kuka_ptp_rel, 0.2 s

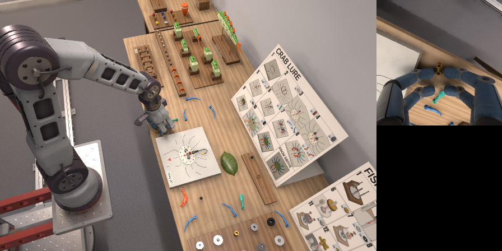R joints -22 5 136 -6 32 -91, 676 126 6, 14 -1 -99, -46 89 -7, 16, tips 18 -16 130, 18 16 131, -18 16 131, -18 -16 131. Torso joints 242. Camera 577 -514 929, 18 55 -82, 95 -30 1

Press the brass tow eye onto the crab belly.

PTP_REL {A1 0.00, A2 0.47, A3 0.26, A4 -0.13, A5 -0.72, A6 0.15}
GRIP(16.3)
